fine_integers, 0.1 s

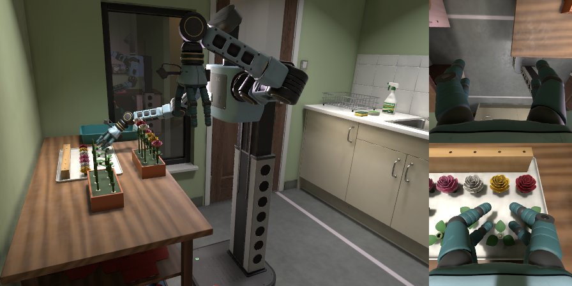R 565 -575 56, 76 -1 -65, -1 -100 0, 28, tips 19 -22 131, 19 22 131, -19 22 131, -19 -22 131. L 406 449 418, 0 0 -100, 0 -100 0, 112, tips 19 66 131, 19 -66 131, -19 -66 131, -19 66 131. Base. Camera 687 1165 578, -42 -86 -29, -90 43 3
56518,-57462,5611,28446,-181,13191,2839,1857,-2236,13071,1857,2223,13096,-1857,2247,13083,-1857,-2231,13082,40607,44946,41782,-31407,-1,26,11170,1856,6610,13104,1857,-6607,13104,-1857,-6607,13104,-1857,6613,13102,0,0,0

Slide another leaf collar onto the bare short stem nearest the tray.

56537,-57443,3922,28436,-195,13155,2846,1857,-2240,13068,1857,2232,13090,-1857,2257,13078,-1857,-2240,13076,40608,44948,41778,-31405,0,33,11170,1856,6610,13104,1857,-6607,13104,-1857,-6608,13104,-1857,6613,13102,0,0,0
